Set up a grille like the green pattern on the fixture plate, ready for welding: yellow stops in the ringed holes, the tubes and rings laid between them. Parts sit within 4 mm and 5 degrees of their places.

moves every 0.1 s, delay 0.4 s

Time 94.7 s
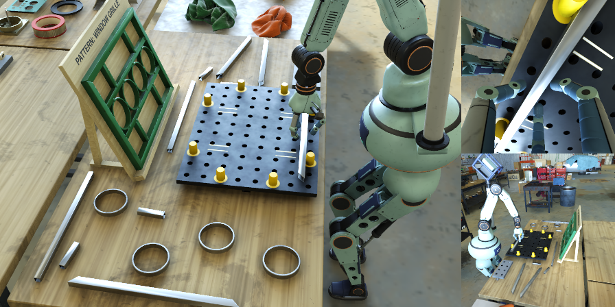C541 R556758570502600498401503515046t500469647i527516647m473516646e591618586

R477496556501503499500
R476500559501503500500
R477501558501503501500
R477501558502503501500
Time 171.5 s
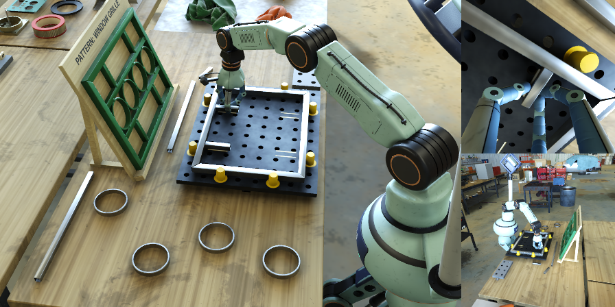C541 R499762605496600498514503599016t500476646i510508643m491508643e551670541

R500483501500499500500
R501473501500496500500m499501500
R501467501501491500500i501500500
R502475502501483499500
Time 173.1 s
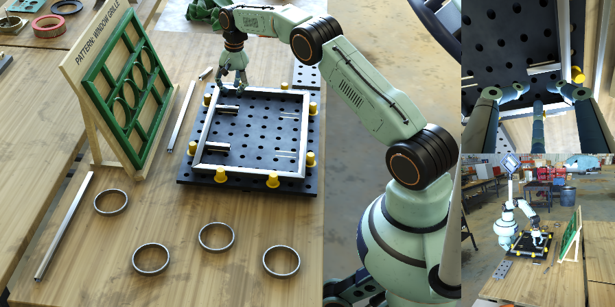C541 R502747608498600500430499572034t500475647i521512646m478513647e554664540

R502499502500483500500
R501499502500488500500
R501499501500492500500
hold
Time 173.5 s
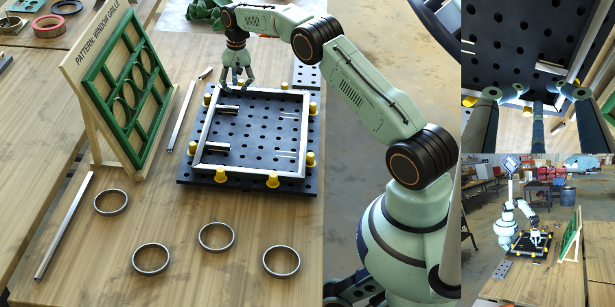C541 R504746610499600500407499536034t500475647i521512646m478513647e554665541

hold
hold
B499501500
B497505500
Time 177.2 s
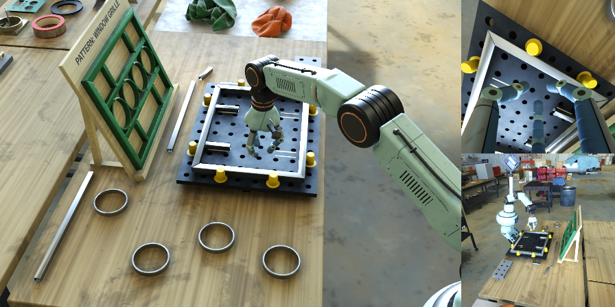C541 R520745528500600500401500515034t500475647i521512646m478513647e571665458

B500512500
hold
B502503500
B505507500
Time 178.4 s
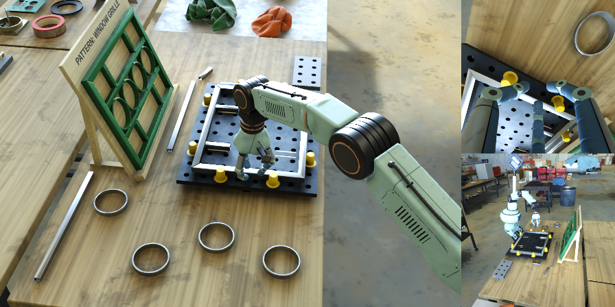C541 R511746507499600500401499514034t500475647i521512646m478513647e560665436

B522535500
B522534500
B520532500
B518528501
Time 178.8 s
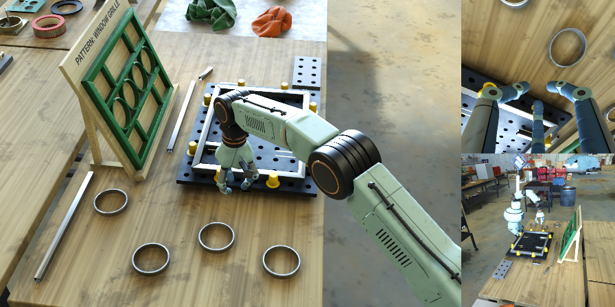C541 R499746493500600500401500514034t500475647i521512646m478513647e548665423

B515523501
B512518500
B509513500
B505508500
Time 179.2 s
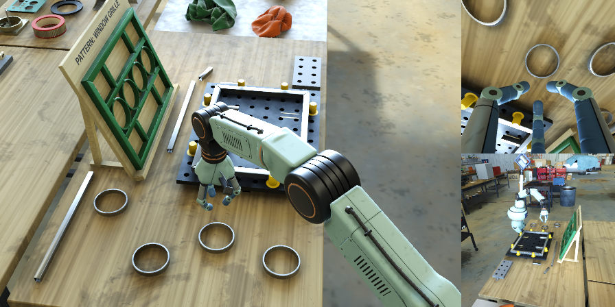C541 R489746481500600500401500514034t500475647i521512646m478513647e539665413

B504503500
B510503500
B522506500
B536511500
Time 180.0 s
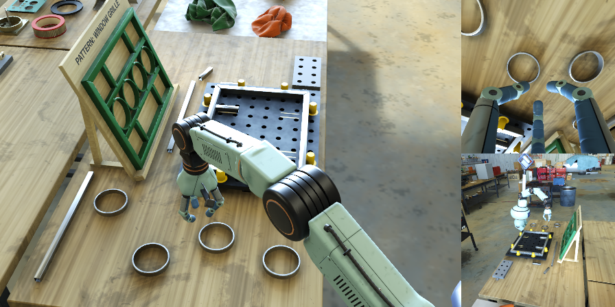C541 R478745473499600500401499514034t500475647i521512646m478513647e528665404

B555516500
B548514500
B539512500
B528508500
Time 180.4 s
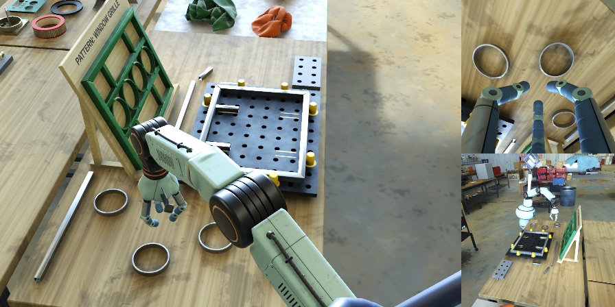C541 R451745469499600500401499514034t500475647i521512646m478513647e498665400

B514504500
R502499501500500500500 B507500500
B513495500
B527490500
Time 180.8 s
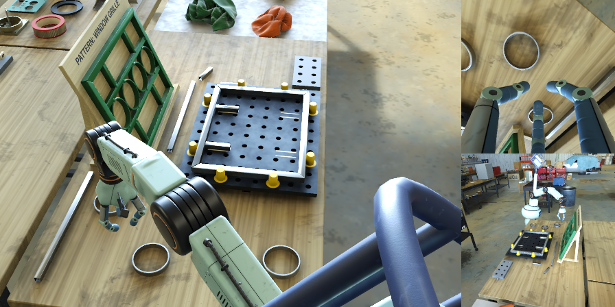C541 R432746466500600500401500514034t500475647i521512646m478513647e482665398

B541486500
R496503501 B551484500
B557482501
B556482501
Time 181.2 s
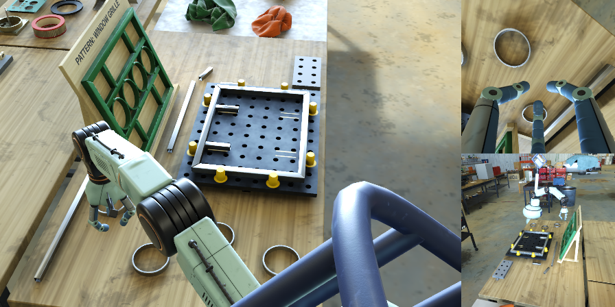C541 R427745466500600500401499514034t500475647i521512646m478513647e476665398

B553483500
B546485500
B534489500
B522493500
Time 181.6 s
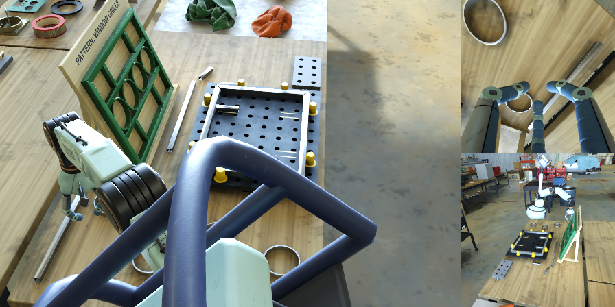C541 R404745477500600500401500514034t500475647i521512646m478513647e451665410

hold
hold
hold
hold
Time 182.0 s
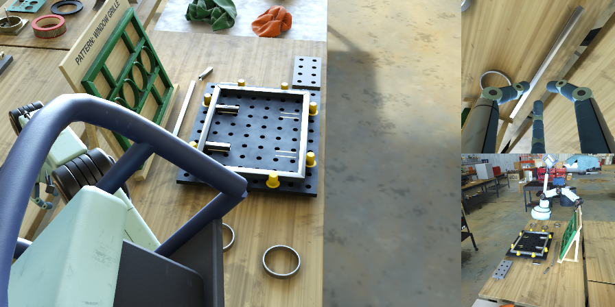C541 R386746486500600500401500514034t500475647i521512646m478513647e436665418

hold
hold
hold
R500501500t500498500i501501500m499500500
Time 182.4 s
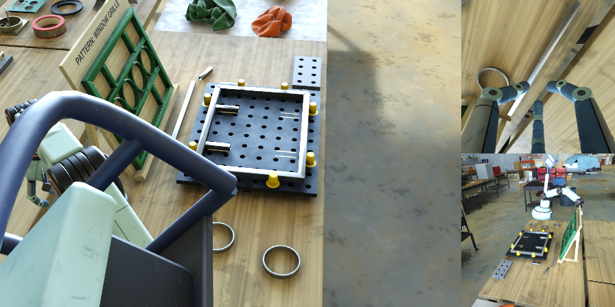C541 R386745486500600500401500514034t500475647i521512646m478513647e436665418

R500507501t500496500i504502500m497502500
R500514502t500496500
R501524504
R501532506
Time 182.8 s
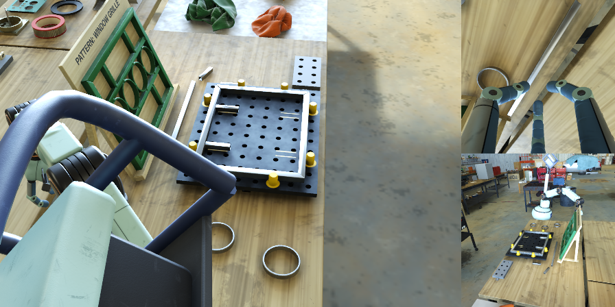C541 R386745486500600500401500514034t500475647i521512646m478513647e436665418

R502535506
R501533506
R501529504
R500523502
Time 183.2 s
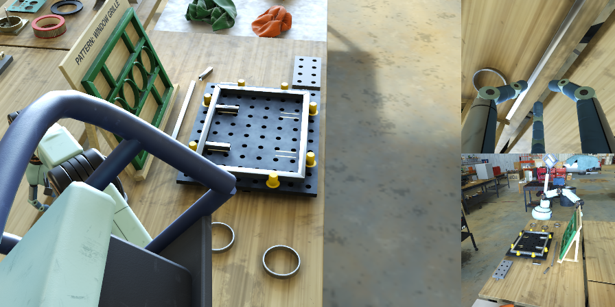C541 R386753488500600500401500514041t500471647i525514646m475514647e435671420

R500517501
R500514500
R500507500
hold
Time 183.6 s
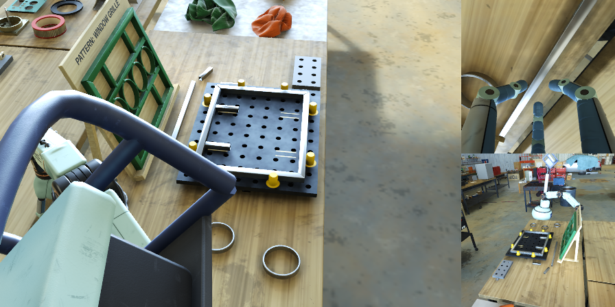C541 R386766490500600500401500514042t500471647i525514646m475515647e435678422

R500500500
hold
Rt500506500i495497500m505497500
Rt500512500i490494500m510494500
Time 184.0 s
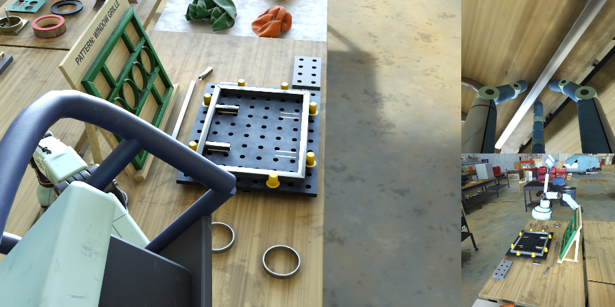C541 R386772490500600500401500514042t500471647i525514646m475515647e434681423

Rt500512500i490494500m510494500
Rt500503499i496498499m504497499
Rt500512494i485492491m515491491
Rt500522486i474484480m526484480
Rt500529481i468480473m532481473
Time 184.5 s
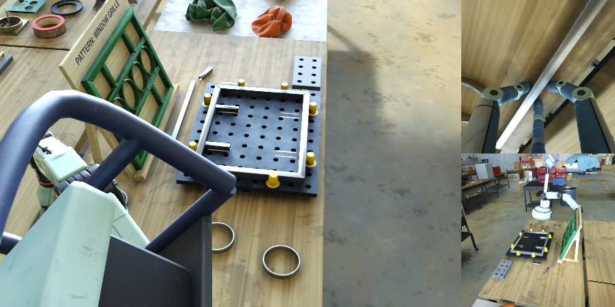C541 R386772490500600500401500514025t500480647i518510647m482510647e434681423

Rt500531479i478482480m523482479
R500498500t500531479i476481477m525481476
R500490500t500531480
R500481500i476481477
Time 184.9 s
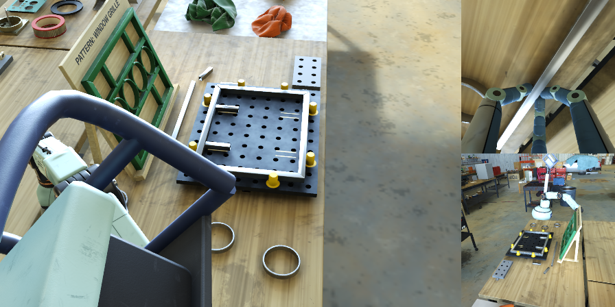C541 R386772490500600500401500514009t500481646i506508640m494508641e434681423

R500470500
R500461499500501500500
R497457494500504500500
R494459488500506500500
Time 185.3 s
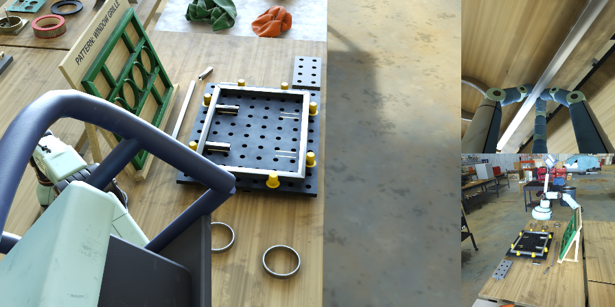C541 R386769490500600500401500514009t500482645i505508640m495508641e434680423

R490468481500509500500
R489481477500511500500
R491490481500510500500
R494495488499506500500
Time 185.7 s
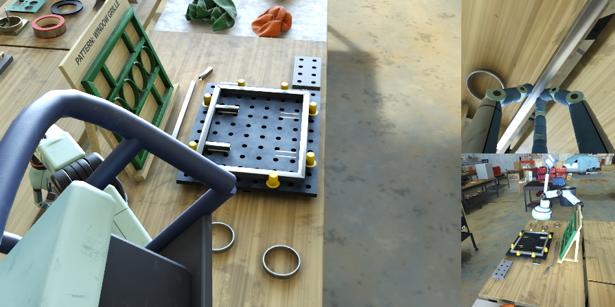C541 R385751487499600500402499519009t500483645i505508640m495508641e435668419

R497498495499503500500
hold
hold
hold
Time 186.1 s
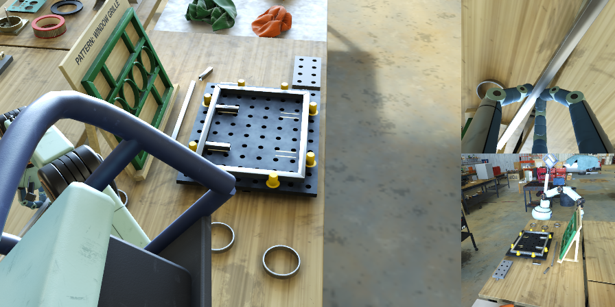C541 R381746479499600500405499532009t500483645i505508640m495508641e434661414

B497501500
B488502500
B476505499
B463508499
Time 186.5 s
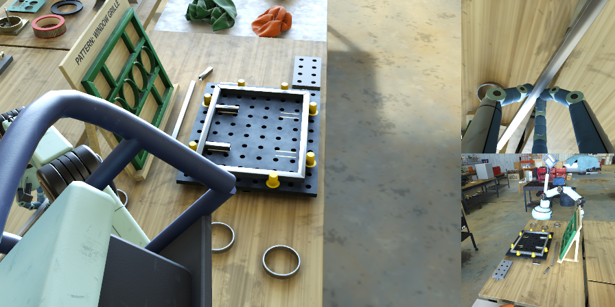C541 R381745479499600500406500533009t500483645i505508640m495508641e434661414

B453510498
B446511498
B441512498
B438512498
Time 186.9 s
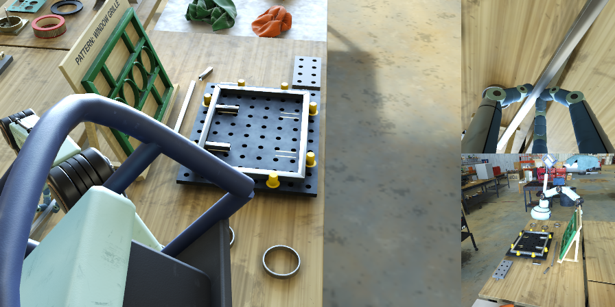C541 R390746476500600500406500533009t500483645i505508640m495508641e443661411

B438512498
B441512498
B448511498
B456509499
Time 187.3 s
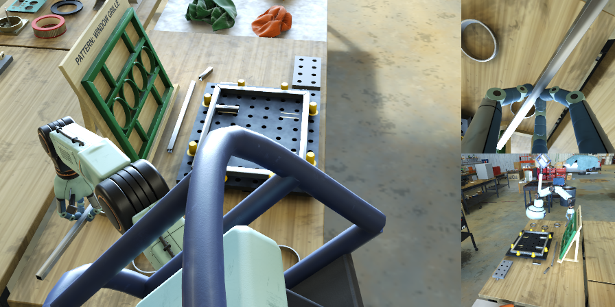C541 R411746469500600500406500534009t500483645i505508640m495508641e461661405

R498501500 B466507499
B479504499
B491501499
B495497500
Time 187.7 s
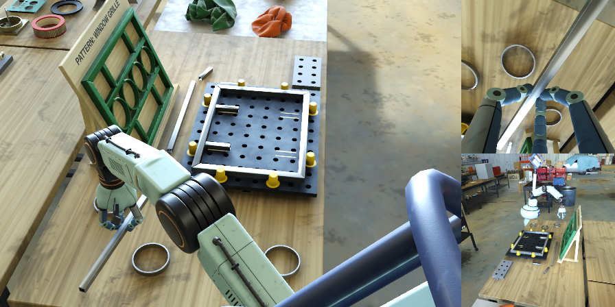C541 R439745460499600500406499534009t500483645i505508640m495508641e491661394

B489491500
B478485500
B468479500
B460473500
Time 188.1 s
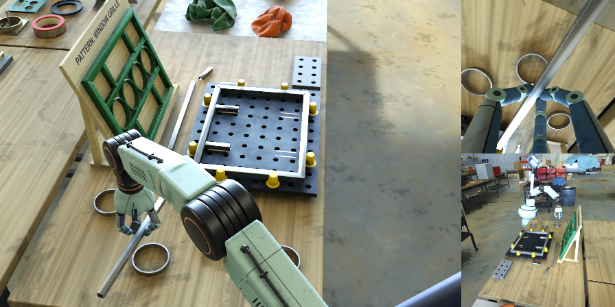C541 R445745458499600500406499534009t500483645i505508640m495508641e496661392

B455469500
B453467500
B451466500
B451467500
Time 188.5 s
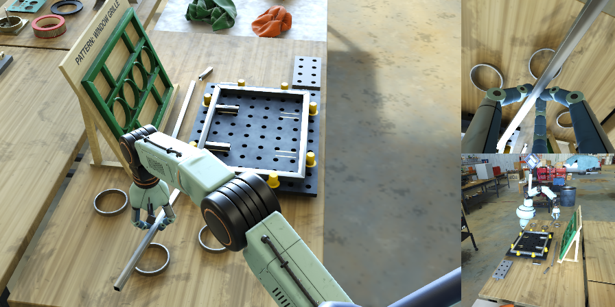C541 R456746464500600500406500534009t500483645i505508640m495508641e505661397

B453469500
B458471500
B464475499
B472480499
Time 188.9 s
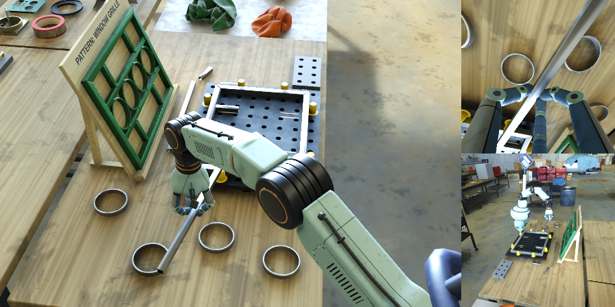C541 R479746475499600500406500534009t500483645i505508640m495508641e528661408

B481487500
B490493501
B498497500
B500495500
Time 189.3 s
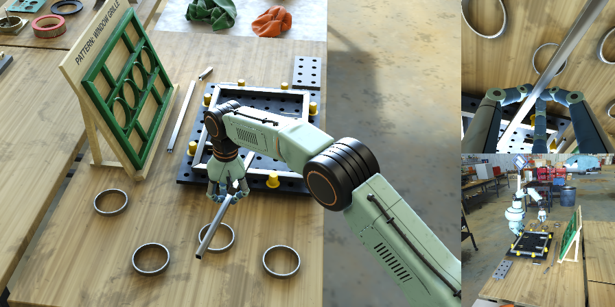C541 R500746486499600500406499535009t500483645i505508640m495508641e551661419

B499490500
B498484500
B497479500
B496474500
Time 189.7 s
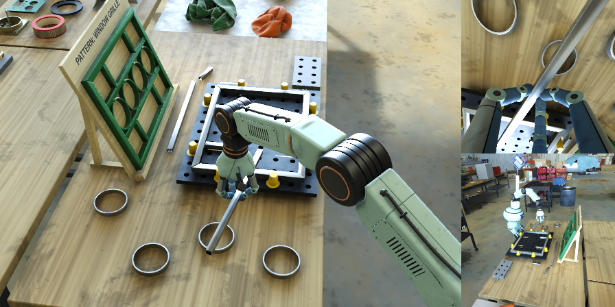C541 R502746487499600500406499534009t500483645i505508640m495508641e554661421

B495471500
B495468500
B495466500
B495464500
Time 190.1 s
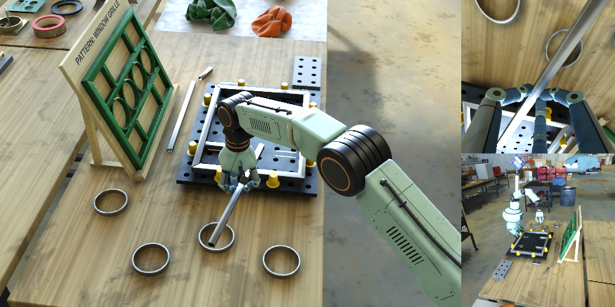C541 R504746495500600500406500534009t500483645i505508640m495508641e557661429

B495464500
B495464500
B495465501
B495467501
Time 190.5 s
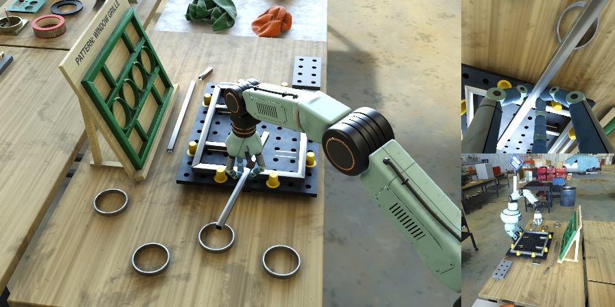C541 R509746510499600500406499534009t500483645i505508640m495508641e561661444

B496470500
B496473500
B496476500
B497480500
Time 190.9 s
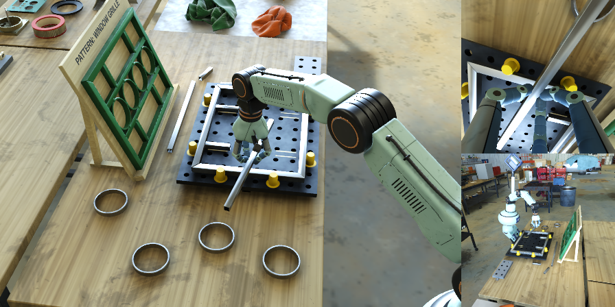C541 R513746523499600500406499534009t500483645i505508640m495508641e565661455

B498485500
B499491500
B500496500
B501497500
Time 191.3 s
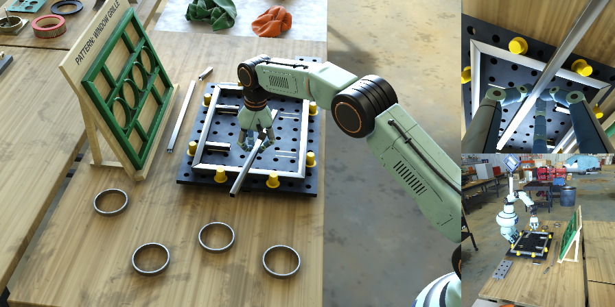C541 R516746534499600500406500534009t500483645i505508640m495508641e568661467

B503492500
B506485500
B509478500
B511473500
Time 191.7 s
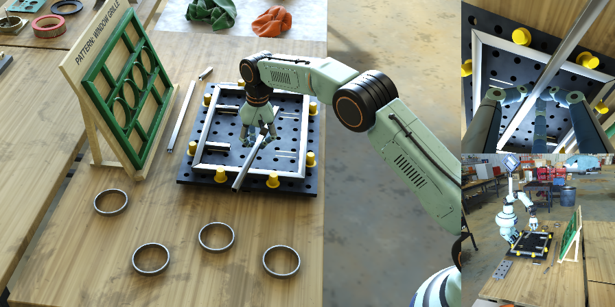C541 R517746537499600500406499534009t500483645i505508640m495508641e569661471

B513469500
B514466500
B514466500
B514466500
